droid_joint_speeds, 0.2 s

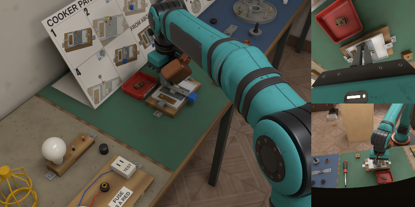R joints 57 19 86 0 75 156, 492 -656 58, -1 0 -100, -54 -84 0, 7. Camera 335 143 788, 16 -68 -72, -97 -23 0

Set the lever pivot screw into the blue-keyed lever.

[0.01, 0.01, -0.01, 0.01, 0.03, -0.18, 0.84]
